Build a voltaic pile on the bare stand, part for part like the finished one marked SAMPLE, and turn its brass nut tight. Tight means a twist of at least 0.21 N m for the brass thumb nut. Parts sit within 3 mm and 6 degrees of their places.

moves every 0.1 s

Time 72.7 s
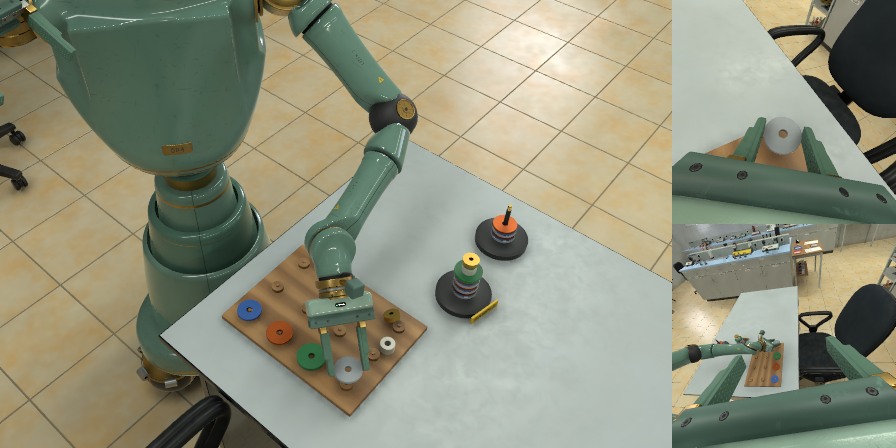C548 R401636437574549454449496414110e306656460 L504761403515562423402499480049e525709507

L506462507500498500500
L511462511500496500500
L516464515500495500500
L521468521500494500500
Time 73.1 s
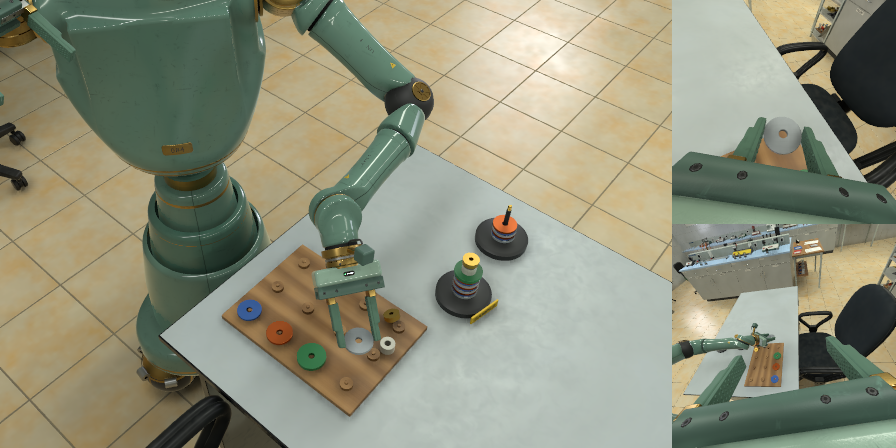C548 R401636437574549454449496414110e306656460 L509746408520562424403499474049e532703511

L525472526500492500500
L530480532500490500500
L534486535500489500500
L537492538500488500500
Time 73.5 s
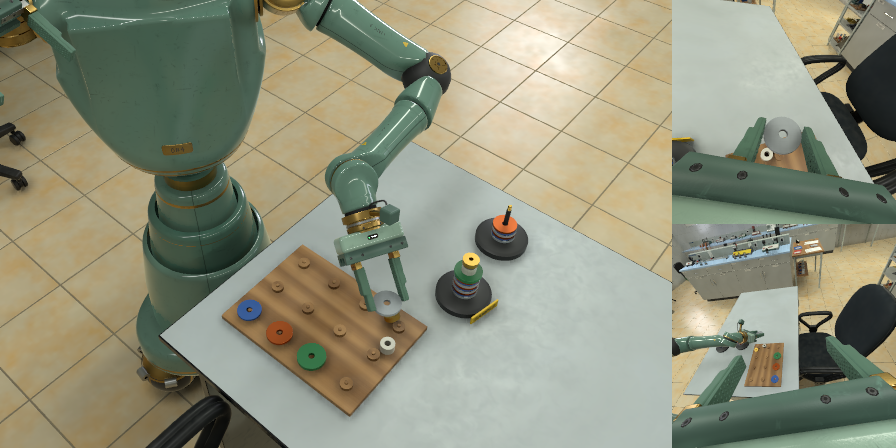C548 R401636437574549454449496414110e306656460 L522738421530562427408499461049e541696522

L538497540501487500500
L538500540501487500500
L539501540500487499500
L539500541500487499500
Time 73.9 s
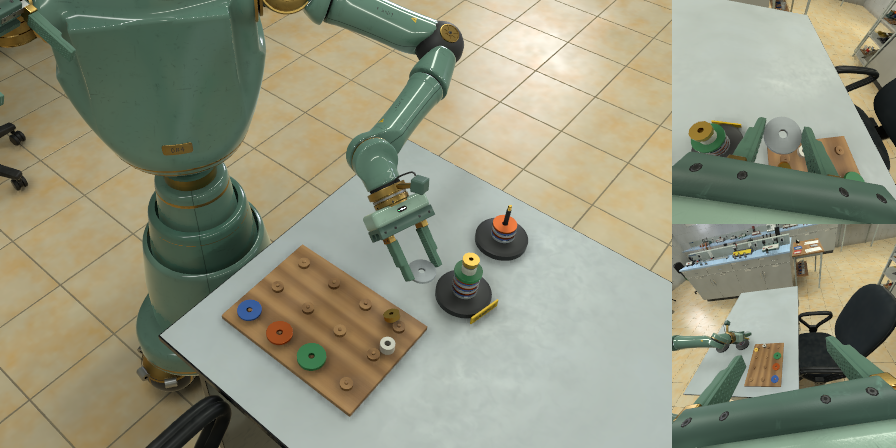C548 R401636437574549454449496414110e306656460 L538737438543562434417499445049e547688535

L539500541500487500500
L539501541501487500500
L538501542501487500500
L538502542500487500500
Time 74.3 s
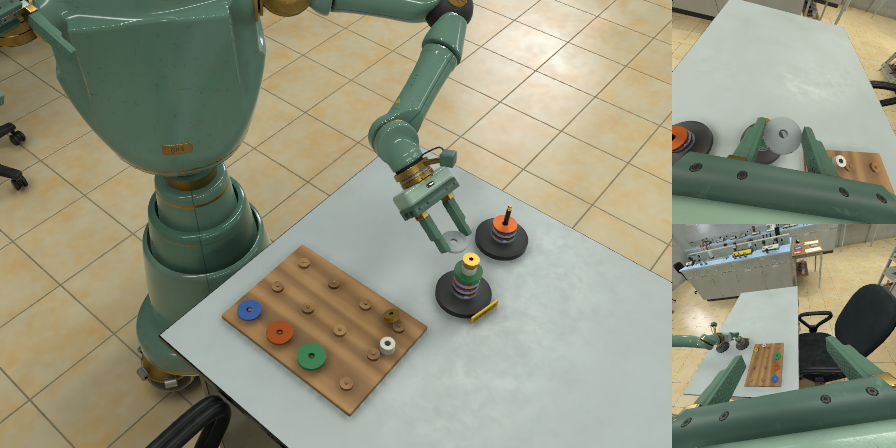C548 R401636437574549454449496414110e306656460 L555738456554562443428499430049e551675545

L538503541500488500500
L538506541501488500500
L537508541501487500500
L536511540501487500500
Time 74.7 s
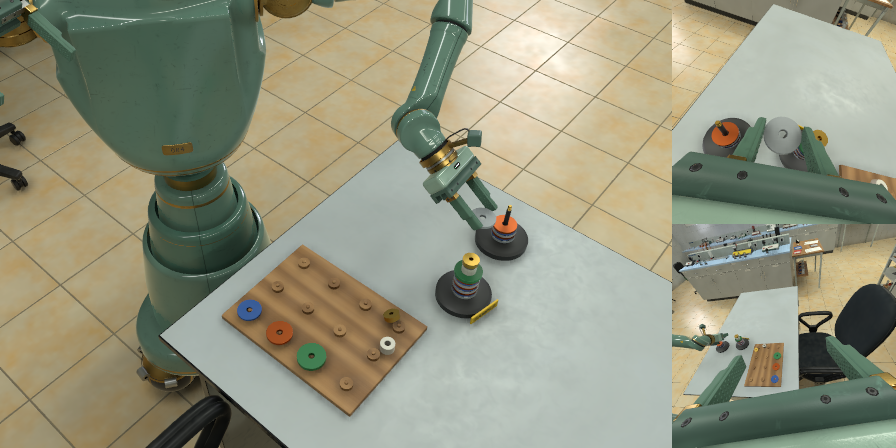C548 R401636437574549454449496414110e306656460 L571740473564562454442499418049e552662551

L536512540500488500500
L533513537500489500500
L529514533501490500500
L521512524501493500500
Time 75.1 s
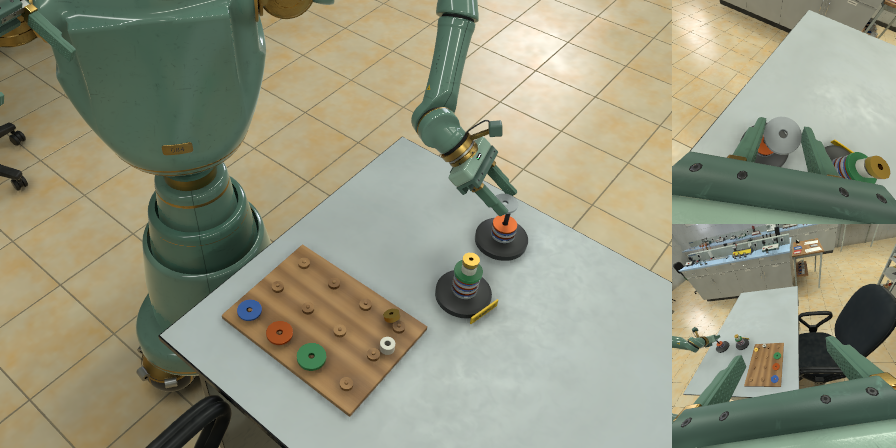C548 R401636437574549454449496414110e306656460 L585746487570562465455500411049e552657553

L513507515500495500500
L506503508
hold
hold
hold
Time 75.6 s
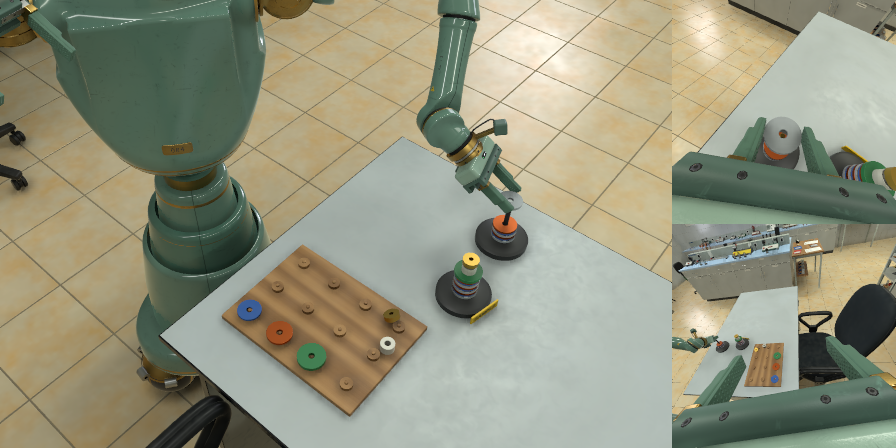C548 R401636437574549454449496414110e306655460 L587748490571562467458500409049e552657553

L501503499
L502506497
L501509498
L500510499
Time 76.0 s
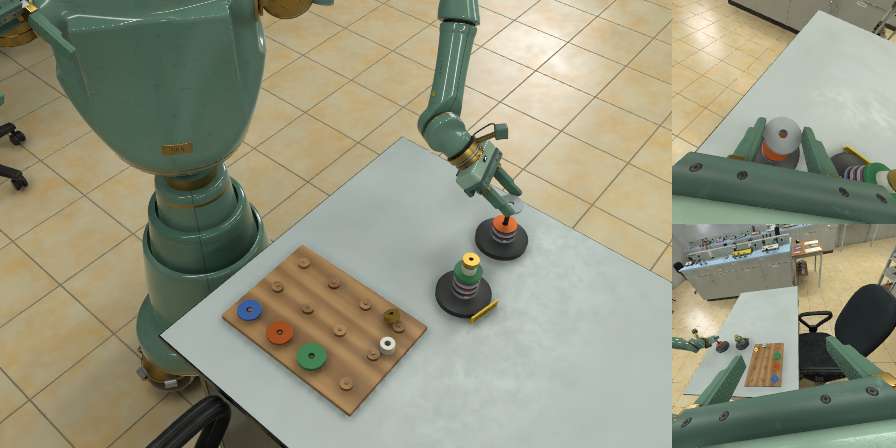C548 R401636437574549454449496414110e306655460 L588750489571562467458500409049e552659552

L499514501
L499519501
L500521501
L500520500
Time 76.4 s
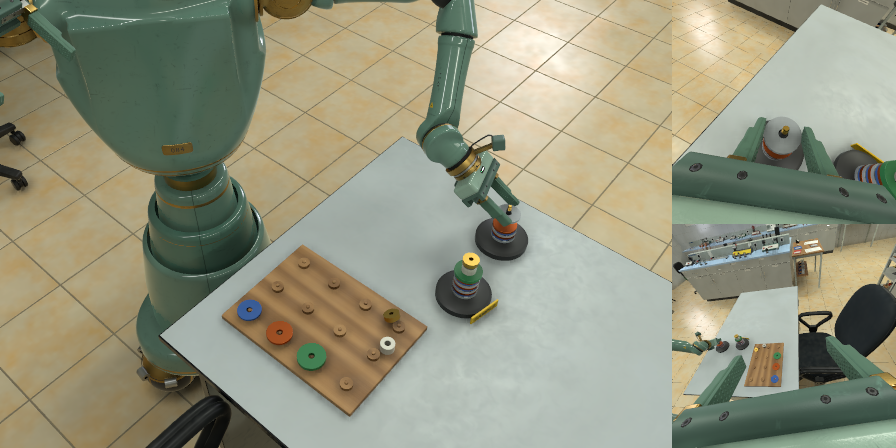C548 R401636437574549454449496414110e306655460 L588758489571562467458500409049e552666551

L499514500
L500509500
L500505501
hold
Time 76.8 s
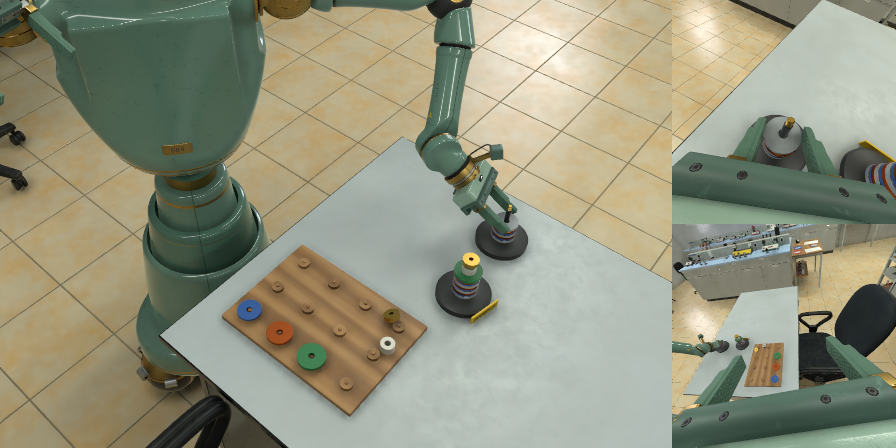C548 R401636437574549454449496414110e306655460 L588763489571562467458500409049e552671551

hold
L500500500500500500518
hold
hold
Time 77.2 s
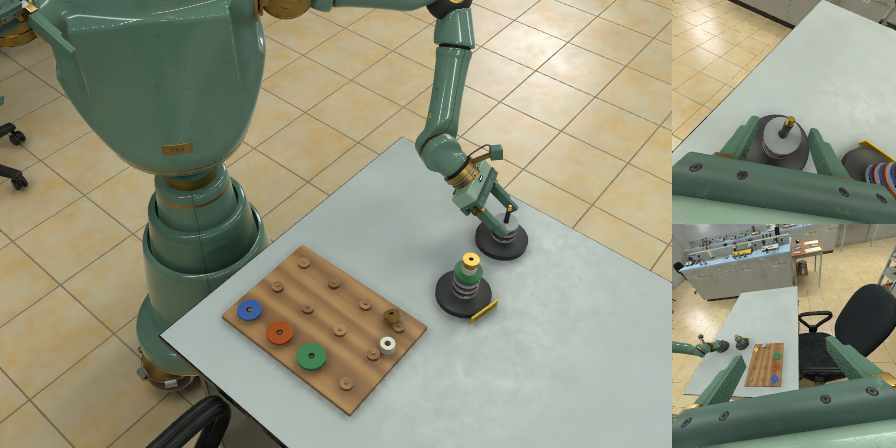C548 R401636437574549454449496414110e306656460 L588763489571562467458499409067e552671551

hold
L499499501
L493495503
L486490505
L474485506501502500500
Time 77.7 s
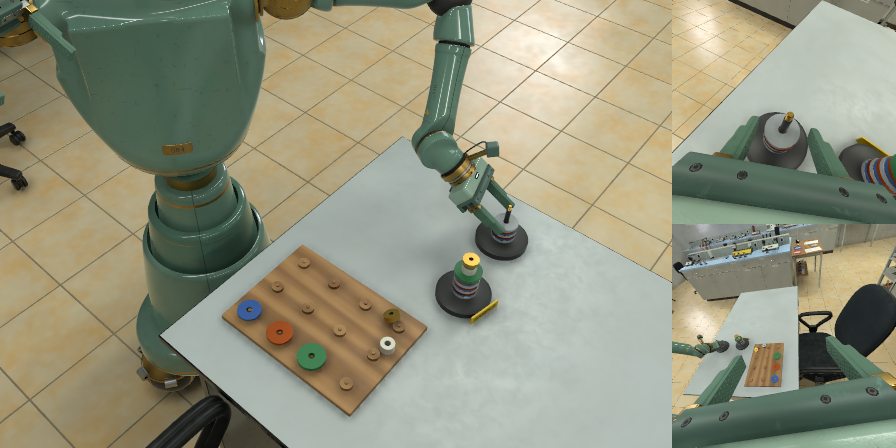C548 R401636437574549454449496414110e306656460 L585761490571562467458499409067e552668551

L463484504501505500497
L454488496501509500500
L449493486500513500500
L447498479500516500500
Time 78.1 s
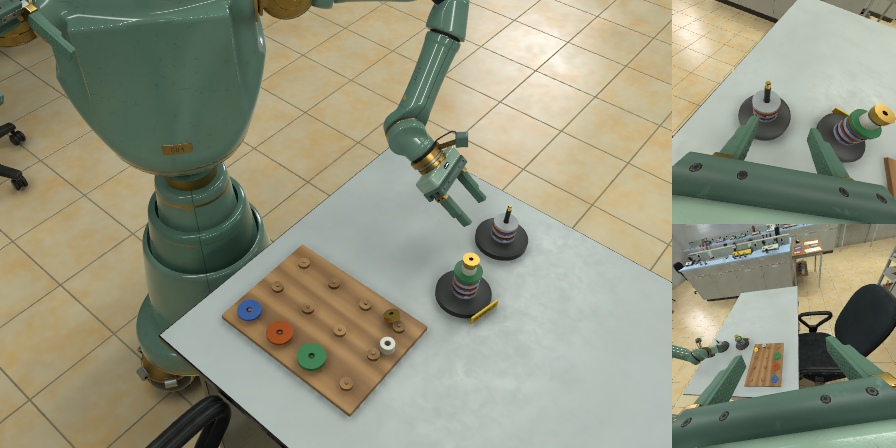C548 R401636437574549454449496414110e306655460 L566756489566563459447501415067e552666552

L446501476500517500500
L446501476501517501500
L446501477501517501500
L446501476500518501500
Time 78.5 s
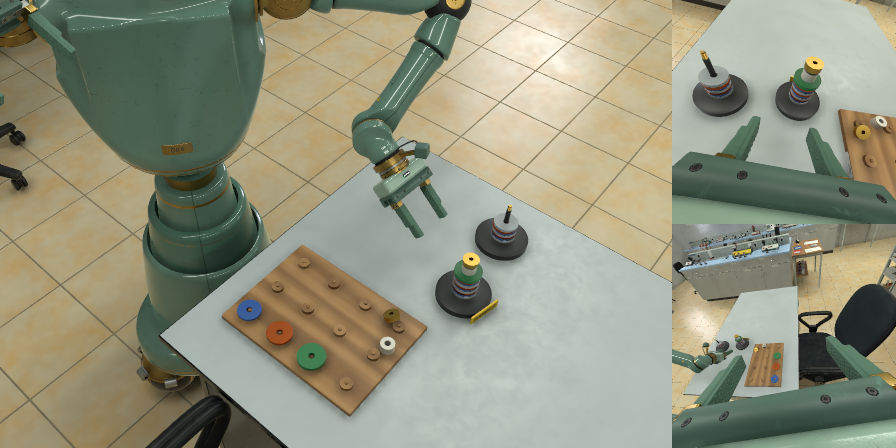C548 R401636437574549454449496414110e306655460 L543756479554564445428501431064e551675551

L446501476500518500500e495525491
L446501477501517500500
L446501477501517501500
L445501477501518501500
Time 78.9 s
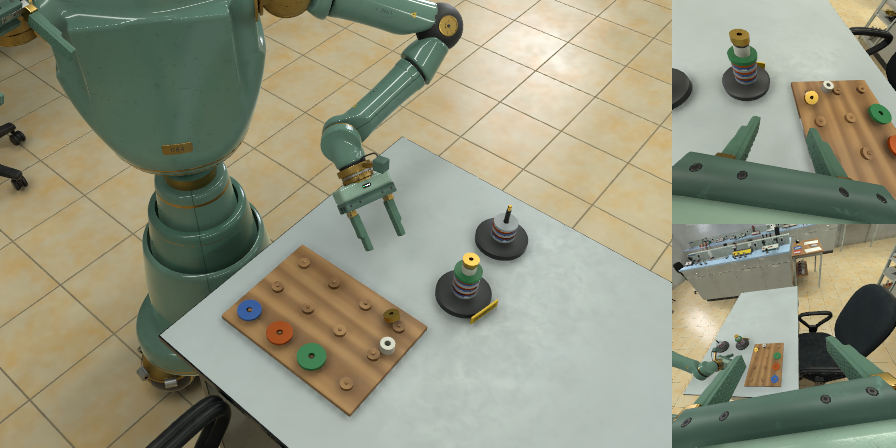C548 R401636437574549454449496414110e305655460 L520757469538565434413502452064e548687546

L446501478501518501500
L446501478500517501500
L446501478500517501500
L445501478501517501500
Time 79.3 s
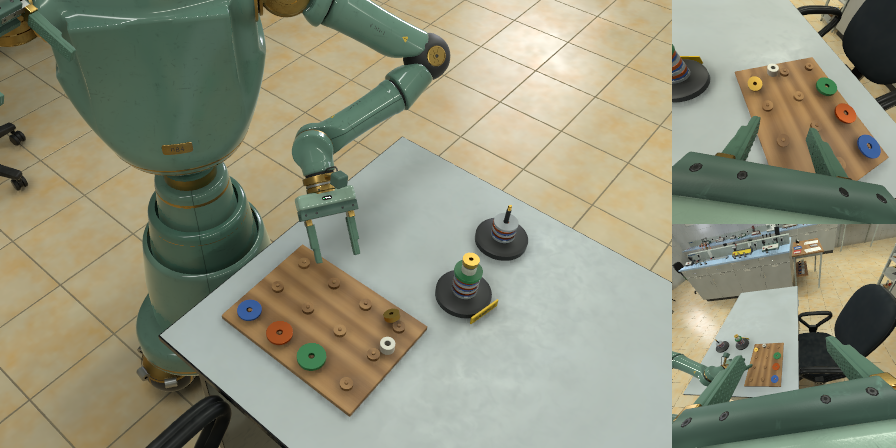C548 R401636437574549454449496414110e305655460 L496758460519566428403502475064e542699539

L445501479501517501500
L446500479501517501500
L447501480501517501500
L450501481501516501500
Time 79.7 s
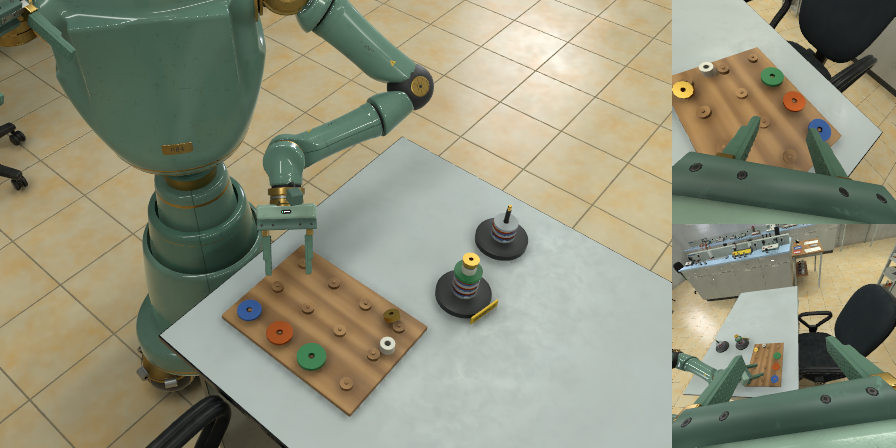C548 R401636437574549454449496414110e305655460 L473758451501568426400501500064e534709528

L455501484501515501500
L467500488501511501500
L479500492500507501500
L490500497
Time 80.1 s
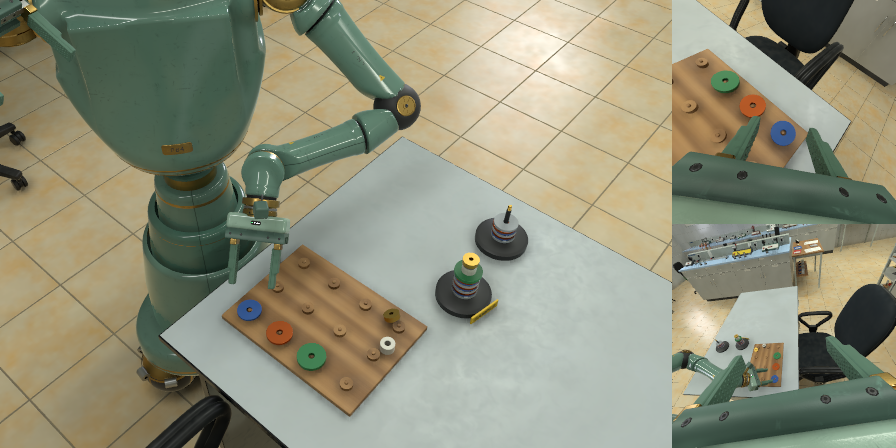C548 R401636437574549454449496414110e305655460 L458759445488568428401500517064e528712519

L497500500500501500500
hold
hold
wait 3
L501499501
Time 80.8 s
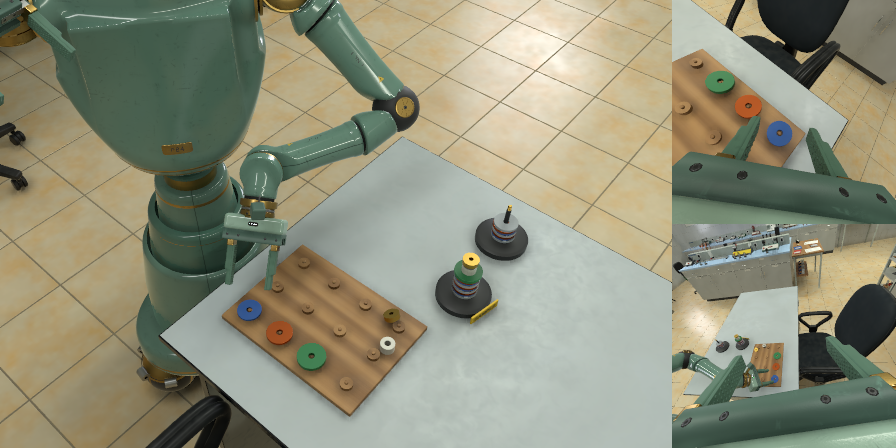C548 R401636437574549454449496414110e305655460 L457759445487568428402500518064e527713519

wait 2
L500500500
hold
L500502499
L499507498
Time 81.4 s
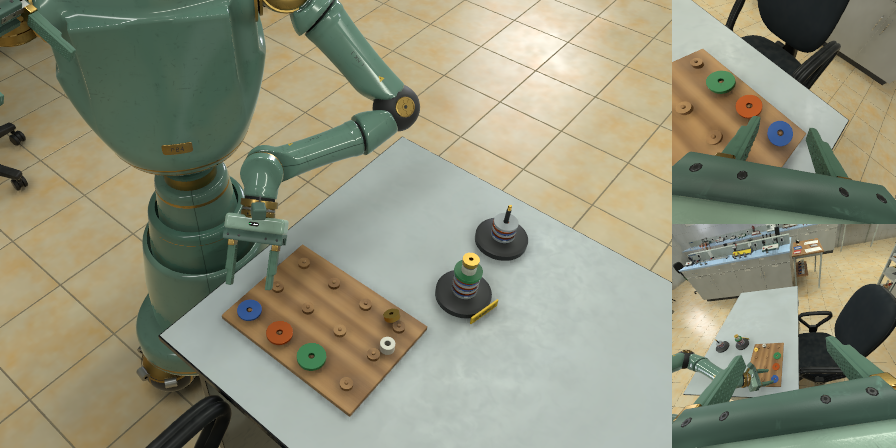C548 R401636437574549454449496414110e305655460 L458759445487568428402500518064e527712519

L498515496
L498522493
L498523492
L499520494
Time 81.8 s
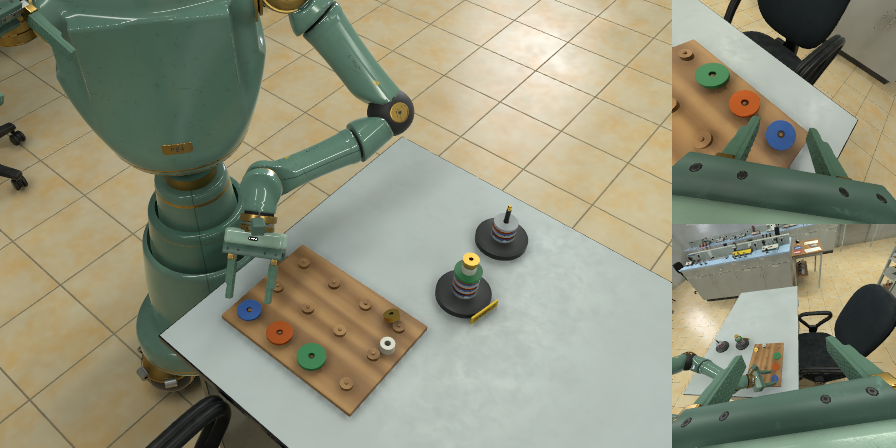C548 R401636437574549454449496414110e305655460 L457768442487568428402500518064e524715518

L499516496
L499512497
L499507498
hold
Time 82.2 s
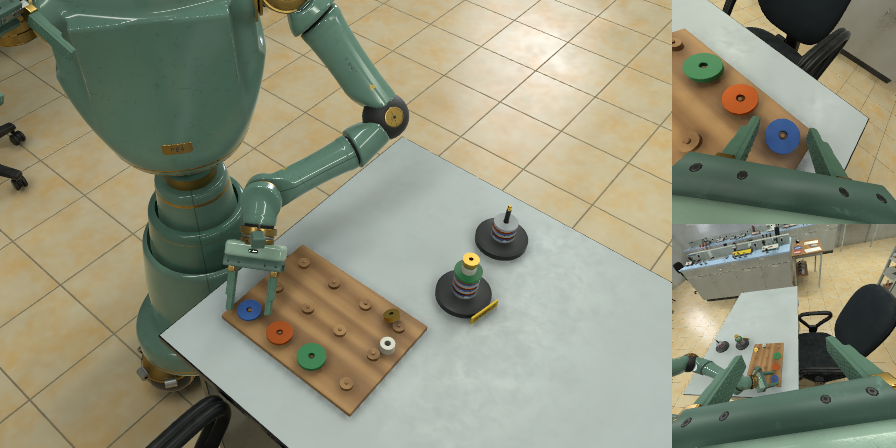C548 R401636437574549454449496414110e305655460 L456773441487568428402500518064e522716517

hold
L501500501
hold
L500500500500500501460
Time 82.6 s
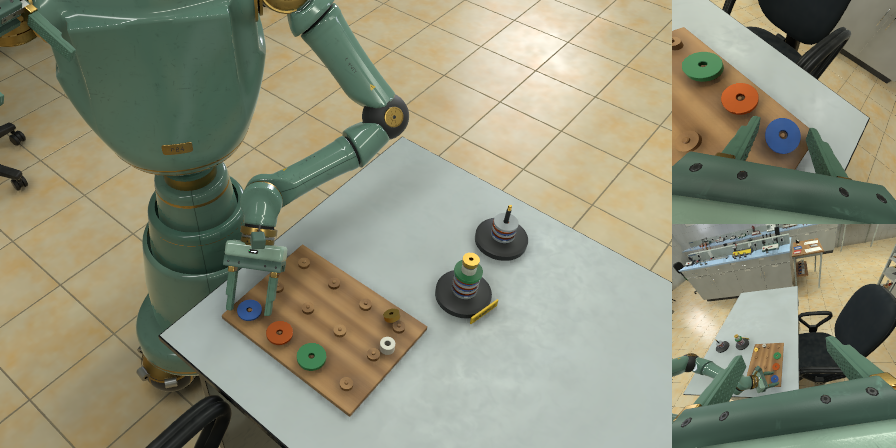C548 R401636437574549454449496414110e305655460 L456773441487568428402500518064e522716517

L500500500500500501460
L501500500500500500460
L500500500500500500490
L500500501500500500490
L500500501500500500490
hold
L500499501
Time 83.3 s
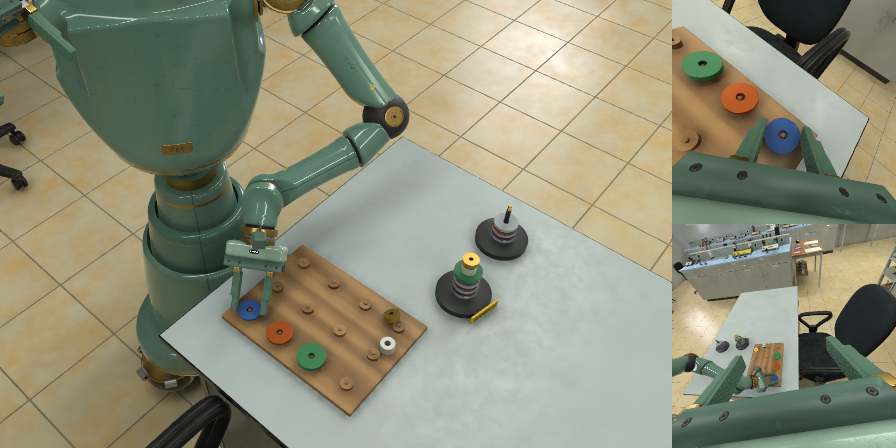C548 R401636437574549454449496414110e305655460 L456773441487568428402500518046e523716517

L500495501
L500488500
L507480502500498500500
L519475505500495500500
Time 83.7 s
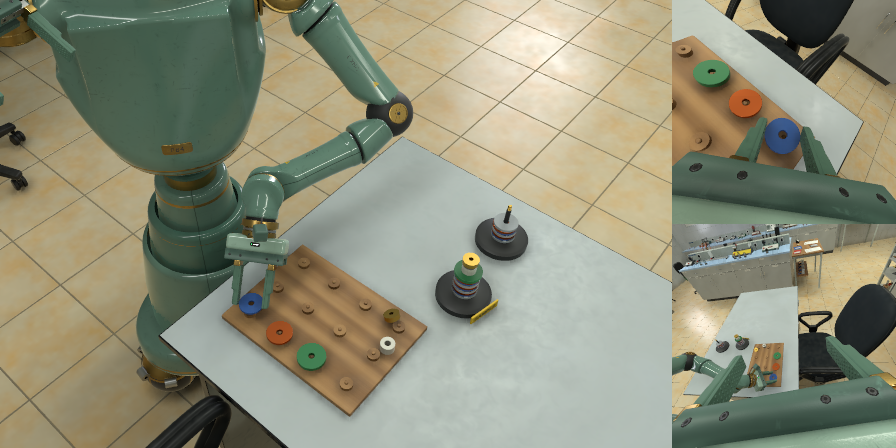C548 R401636437574549454449496414110e305655460 L459767442488568428401499516046e524715518

L533476508500491500500
L545482511500488500500
L552487514500486500500
L554489515500485500500e524478522
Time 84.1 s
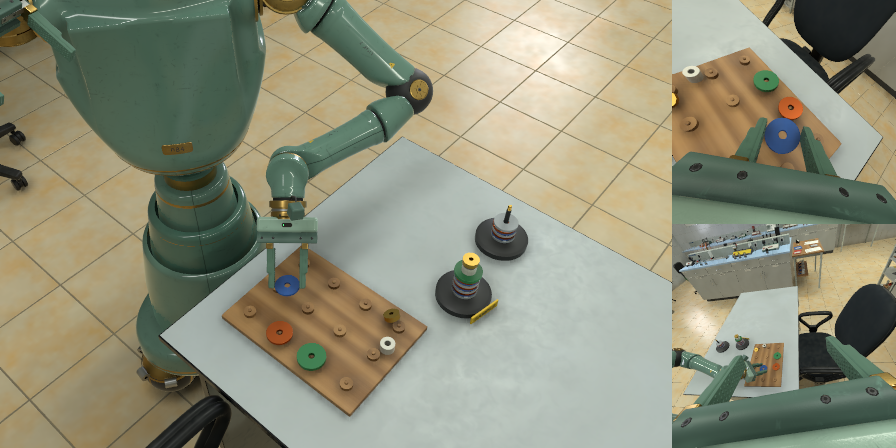C548 R401636437574549454449496414110e305655460 L478760446501568427400499498046e534708526

L553489515500484499500
L553489515500485499500
L554489516500485500500
L553489518500484500500
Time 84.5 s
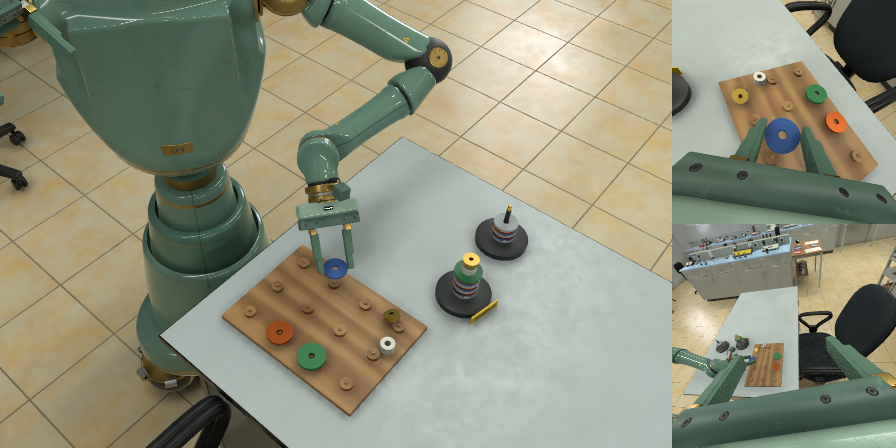C548 R401636437574549454449496414110e306656460 L501755453517568429403499476046e543697535

L552489518500484500500
L553490518500485499500
L553490519500485499500
L552490520500485500500
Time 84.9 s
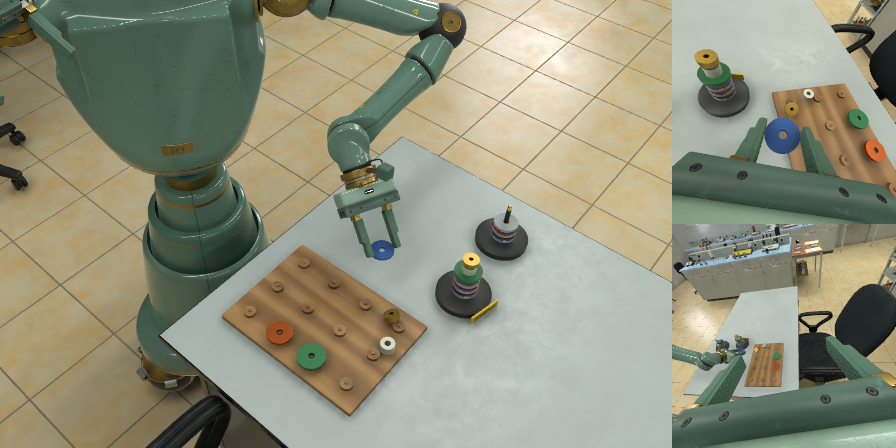C548 R401636437574549454449496414110e306656460 L524751461533568435411499455046e549684543

L552492521501485500500
L552493521501484500500
L551495522500484500500
L551496523500485499500
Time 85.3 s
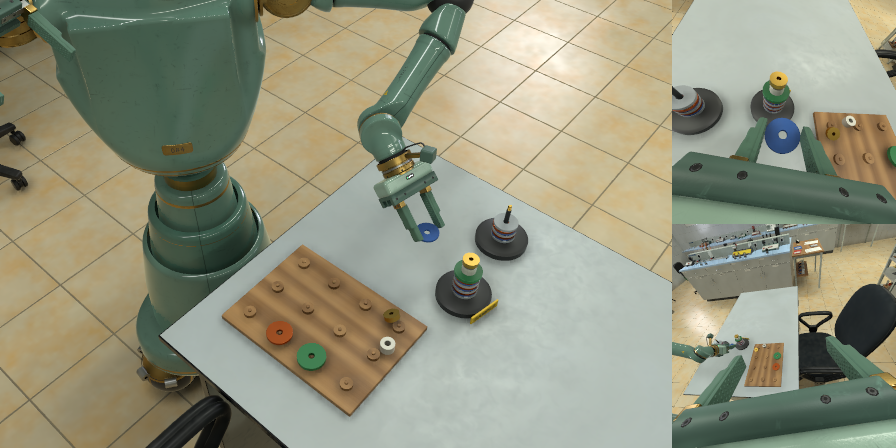C548 R401636437574549454449496414110e306656460 L546748470547568444424499436046e552670549

L551497524500485500500
L551498524501484500500
L551500525501484500500
L551501525500485500500
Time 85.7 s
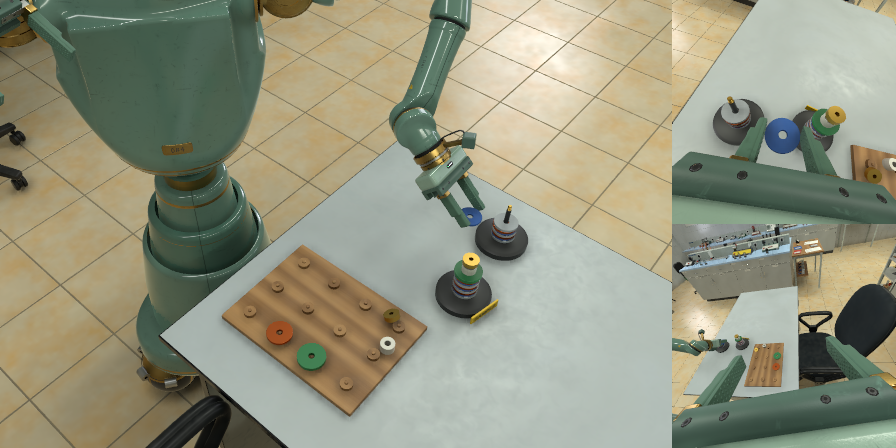C548 R401636437574549454449496414110e306656460 L568748480558569456440500420046e552660552

L548501525500486500500
L544501523501486500500
L535502519501489500500
L524501513500492499500
